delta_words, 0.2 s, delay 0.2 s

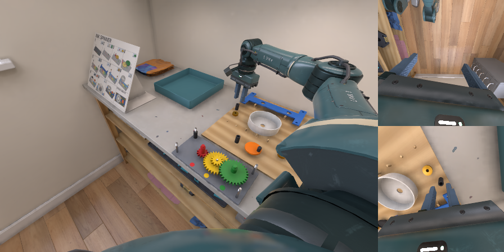R 231 382 623, 1 100 0, -53 0 85, 26. L -370 307 -31, 0 100 0, -81 0 -59, 110. Base. Head -36 42. Camera 457, 0 67 75, 100 0 0

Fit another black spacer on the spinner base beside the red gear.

R down 19 ccw 7 B500500500
